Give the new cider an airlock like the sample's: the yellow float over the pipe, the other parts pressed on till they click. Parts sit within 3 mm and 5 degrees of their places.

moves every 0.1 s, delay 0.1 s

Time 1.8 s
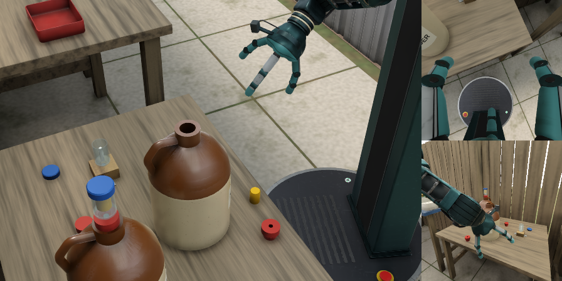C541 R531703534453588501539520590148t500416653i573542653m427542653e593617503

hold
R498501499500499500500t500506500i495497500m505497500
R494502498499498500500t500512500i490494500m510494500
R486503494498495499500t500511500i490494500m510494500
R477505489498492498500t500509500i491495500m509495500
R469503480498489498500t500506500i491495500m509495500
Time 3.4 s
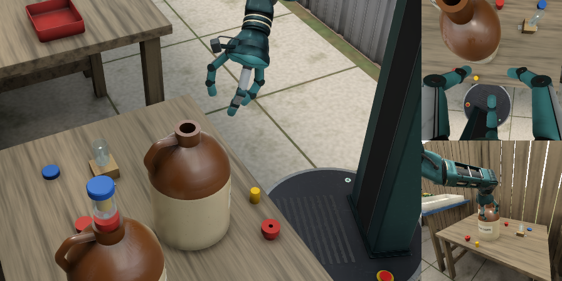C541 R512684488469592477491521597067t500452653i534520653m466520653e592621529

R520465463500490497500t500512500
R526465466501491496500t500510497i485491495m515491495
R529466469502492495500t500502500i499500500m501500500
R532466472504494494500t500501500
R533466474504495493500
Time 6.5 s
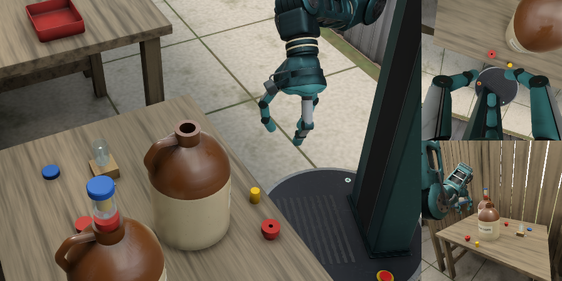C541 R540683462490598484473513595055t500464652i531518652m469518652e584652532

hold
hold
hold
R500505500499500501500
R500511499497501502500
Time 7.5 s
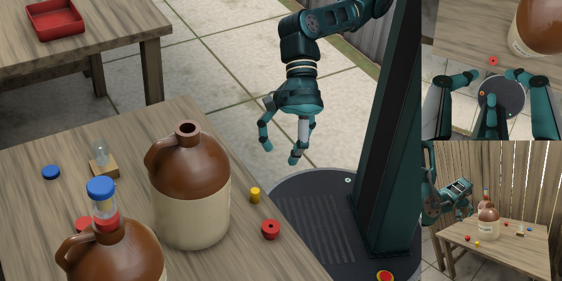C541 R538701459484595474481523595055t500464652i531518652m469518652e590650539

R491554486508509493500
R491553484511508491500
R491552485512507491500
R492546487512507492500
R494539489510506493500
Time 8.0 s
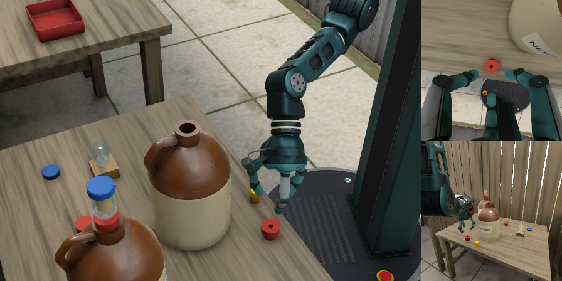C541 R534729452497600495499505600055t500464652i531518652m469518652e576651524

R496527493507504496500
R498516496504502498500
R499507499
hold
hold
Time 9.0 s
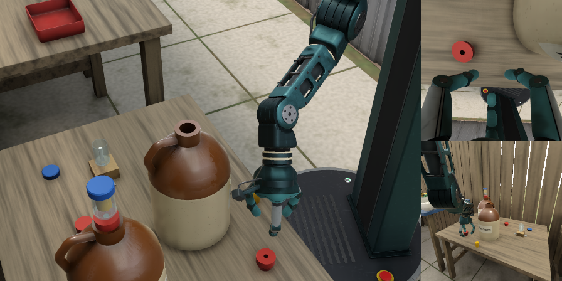C541 R533735447500600500502500600055t500464652i531518652m469518652e568650513

R493501477
R495501485500500499500
R498500494
hold
hold
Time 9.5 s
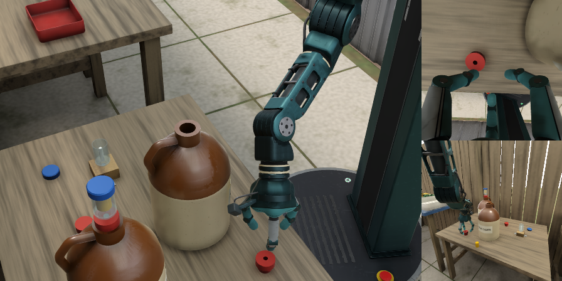C541 R531735441500600500501500600055t500464652i531518652m469518652e564648507

hold
hold
R501498501499500501500
R504495503498500501500
R508489507496499502500
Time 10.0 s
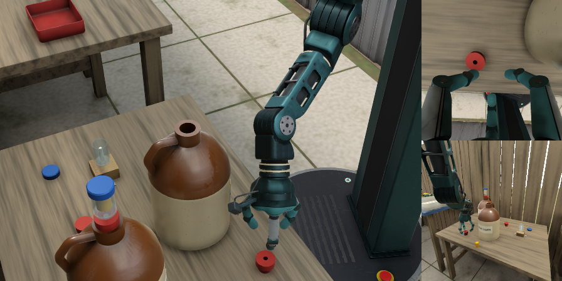C541 R531735441500600499501501600055t500464652i531518652m469518652e566649509

R511481510493498503500
R516472515490498505500
R521465518488497506500
R523461520487496507500
R522461519488496506500
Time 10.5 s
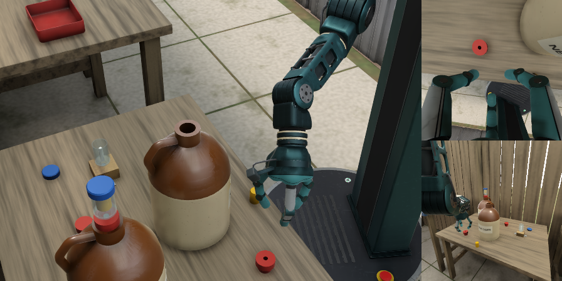C541 R540720448491598481496518598055t500464652i531518652m469518652e580652529

R519465516492496504500
R515470512496496503500
R510479507499497501500
R506487504501498500500
hold
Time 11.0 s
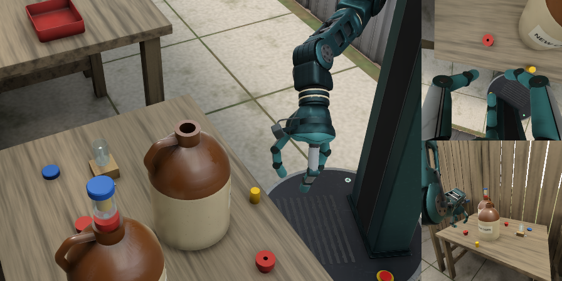C541 R546706454488596474489525596055t500464652i531518652m469518652e587650541

R501498501
hold
hold
B501500501
B509500508
B524500520
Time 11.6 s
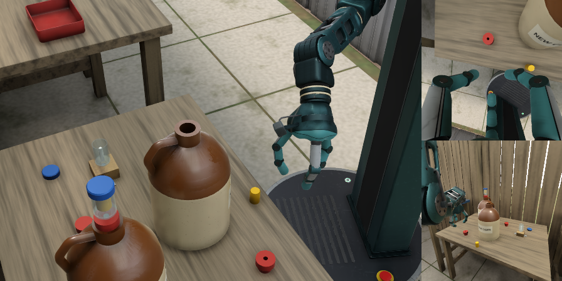C541 R546706453488596474488525596055t500464652i531518652m469518652e586650541

B540501534
R496502499 B551502543
B555502546
B550502541
B538501532
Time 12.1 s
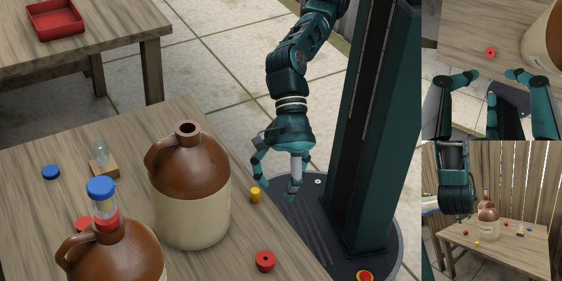C541 R533706443493596473476525594055t500464652i531518652m469518652e561650535

B521501518
hold
hold
hold
hold
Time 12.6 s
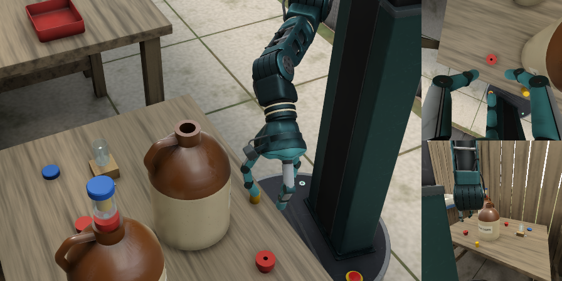C541 R532706441493596473472525593055t500464652i531518652m469518652e556650533

hold
hold
hold
hold
R500505499499500500500
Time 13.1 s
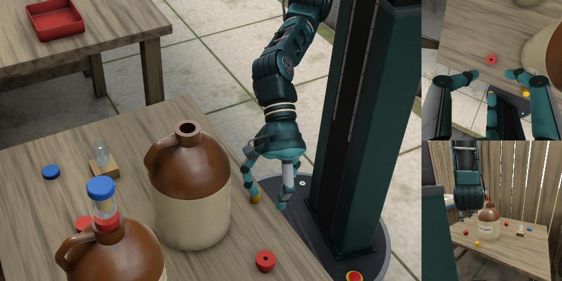C541 R531706441493596472473525593055t500464652i531518652m469518652e556650533

R499512497
R497522492502499500500
R497531487506499499500
R496541482511499497500
R495546479515499496500
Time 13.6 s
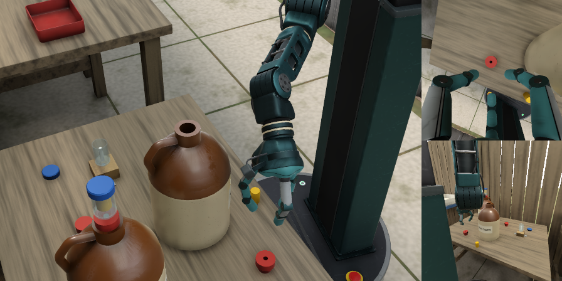C541 R530722435496598482472516595055t500464652i531518652m469518652e552651524

R495542479515499496500
R496534483513499497500
R497523489509500498500
R498513495505500499500
R500506499
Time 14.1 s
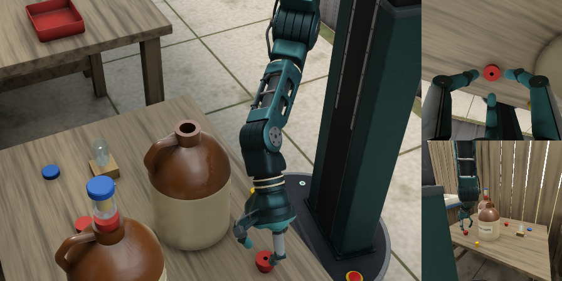C541 R528735429500600499471501596055t500464652i531518652m469518652e544650503

R500502500501500500500
hold
hold
hold
R500503501
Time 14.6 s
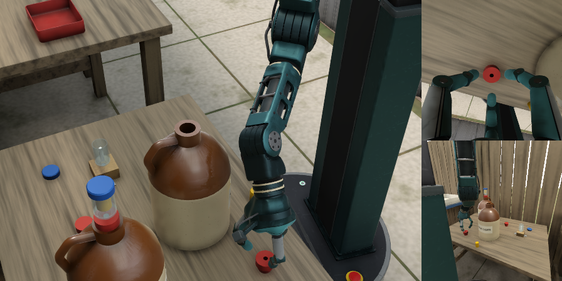C541 R528735429500600500471500596055t500464652i531518652m469518652e544650502

R501506501
R500511500
R500513500
R500514500
R500513500
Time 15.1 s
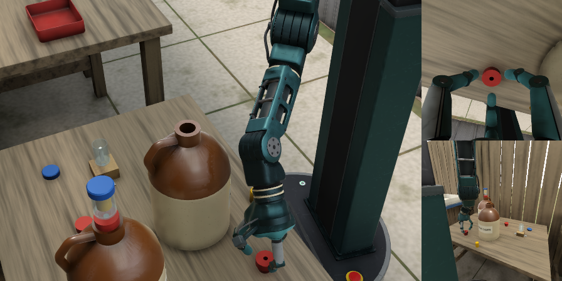C541 R528740429500600500471500596055t500464652i531518652m469518652e543649499

R500510500
R500506500
hold
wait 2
Rt500505500i496498500m504498500
hold
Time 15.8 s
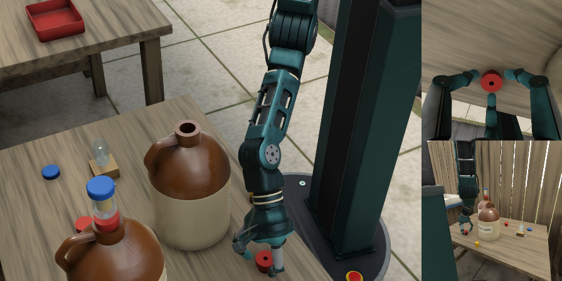C541 R528743429500600500471500596054t500465652i531518652m469518652e542649497

Rt500505500i496498500m504498500
Rt500505500i496498500m504498500
Rt500505500i496498500m504498500
Rt500505500i496498500m504498500
Rt500505500i496498500m504498500
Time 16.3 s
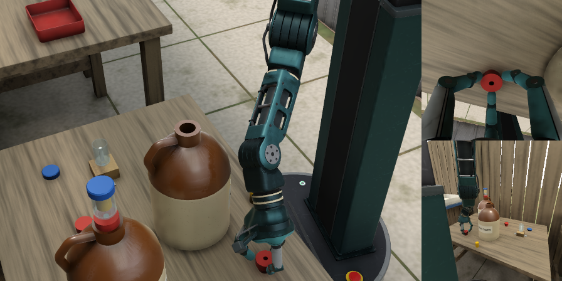C541 R528743429500600500471500596040t500473652i525515652m475515652e542649497

Rt500502500i496498500m504498500
Rt500507498i492495497m509495497
Rt500521490i474485485m526485485
Rt500534480i461477470m539477470
Rt500536476i458476465m542476465
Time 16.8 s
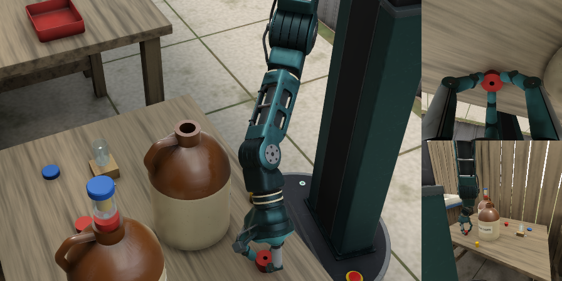C541 R528743429500600500471500596033t500476652i522513651m478513651e542649497

Ri459476466
Rm541476467
Rt500535478
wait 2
R500496500
R500490500499500500500
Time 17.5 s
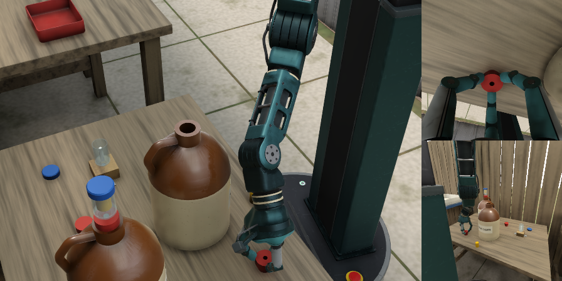C541 R528743429500600500471500596033t500476651i522513651m478513651e542649498

R499479501496501501500
R497468502493502503500
R493456502488503504500
R489448501483503505500
R486445501480504505500
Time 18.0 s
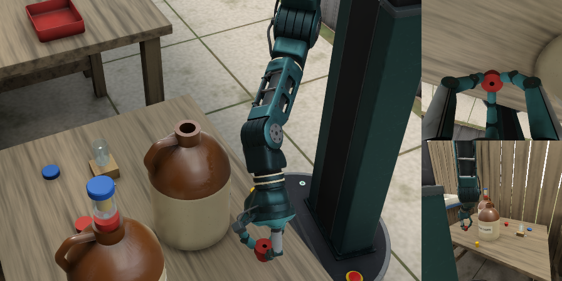C541 R526728429496599487474511596033t500476651i522513651m478513651e548651514

R486446501481504505500
R487450500482504505500
R488457500485503505500
R491470500489502504500
R494481500493501503500
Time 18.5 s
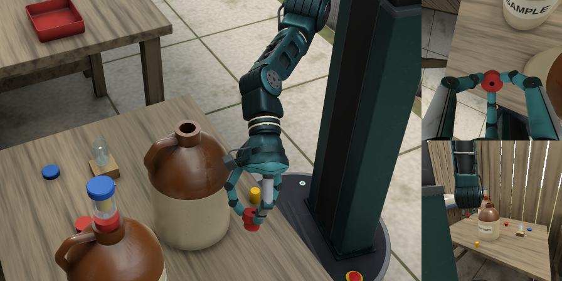C541 R520703429486590459478538590033t500476651i522513651m478513651e554651527

R497491499
hold
hold
hold
R498497503500501500500
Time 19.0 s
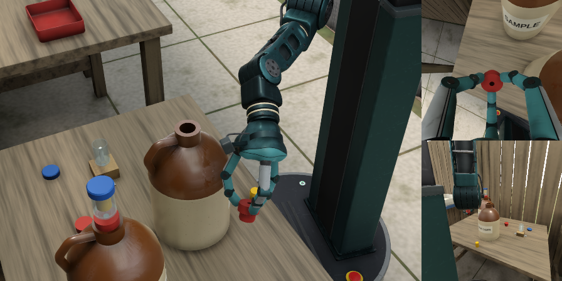C541 R518699428484588455477541588033t500476651i522513651m478513651e555651528

R496492507500503499500
R492484512501506498500
R487478517503508497500
R482471522505510496500
R478466525507512495500
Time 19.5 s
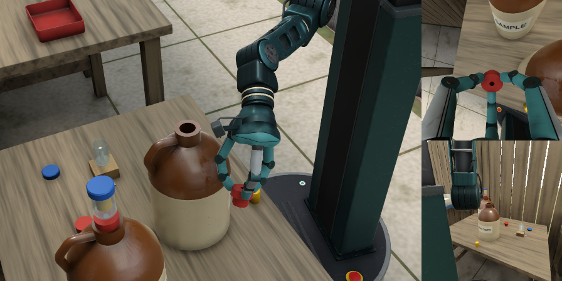C541 R512689437483591461491538592033t500476651i522513651m478513651e557651530

R475463526509513494500
R474463526510512492500
R473463526512512491500
R472464525513511491500
R472466525513511492500
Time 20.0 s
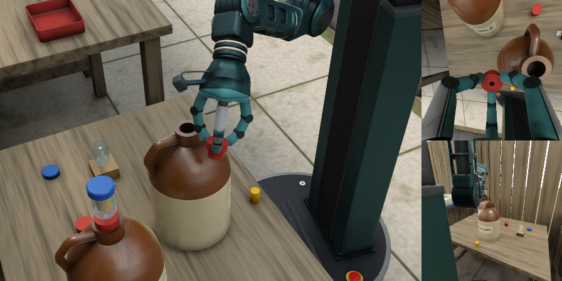C541 R499671450490598482515520597033t500476651i522513651m478513651e550652519

R473468525513510492500
R475472523512509493500
R479477519510507494500
R485484514507505496500
R491490508505503498500
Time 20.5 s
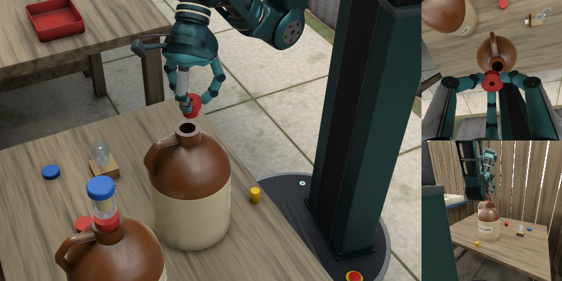C541 R489659461499600498529502596033t500476651i522513651m478513651e533649506

R496496504503501499500
hold
hold
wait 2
R500505500499500500500i460475467m540476467
R500511501498500500500i460475467m540476467
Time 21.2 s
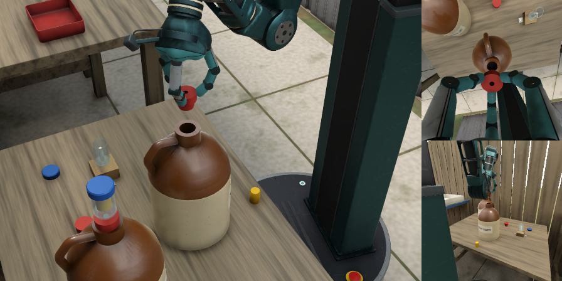C541 R488659461500600500529500596033t500476651i522513651m478513651e531649505

R501518502498500500500i460475467m540476467
R501521501498500500500i460475467m540476467
R500522500i460475467m540476467
R500520500499500501500i460475467m540476467
R500518500i460475466m540476467
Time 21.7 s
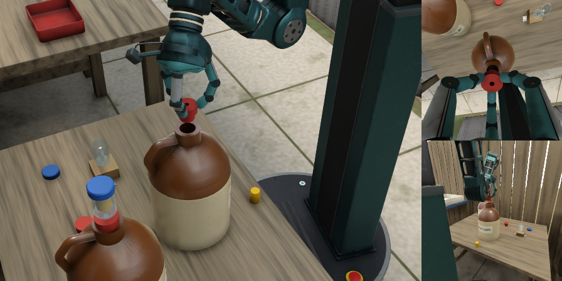C541 R488669461500600497529503596033t500476651i522513651m478513651e538650510

R500515500i460475466m540476467
R500513500i460475466m540476467
R500512501i460475467m540475467
R500511500i460475467m540475467
R500510500i460475467m540475467
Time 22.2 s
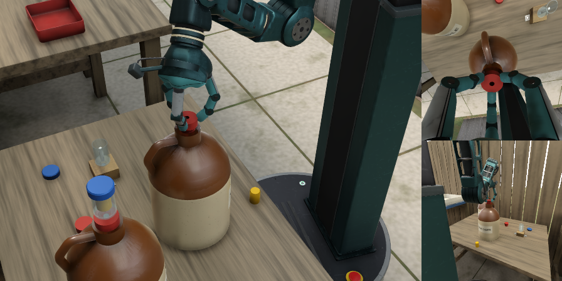C541 R489676462499600497529503596033t500476651i522513651m478513651e542651513

R500509499i460475467m540475467
R500510500i460475467m540475467
R500514500i460475467m540475467
R500517500
hold
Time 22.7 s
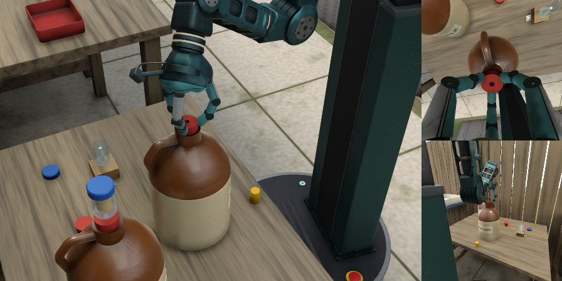C541 R489677462498600496529505596032t500476651i521512650m478513650e543651514

hold
R499516499
hold
hold
R500510499
R500504500
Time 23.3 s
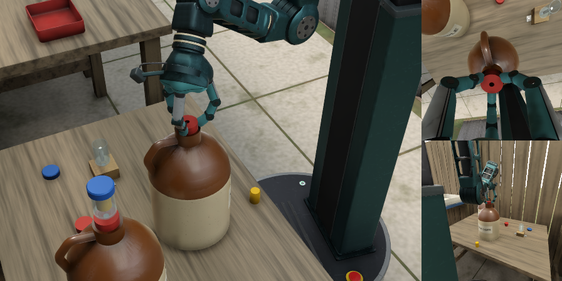C541 R489677462498600496529504596032t500476651i521512650m479512650e543651514

R499500500
R499497500
R500497500
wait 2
R500499500t500520491i477487487m524486487
Rt500501500i499500500m501500500
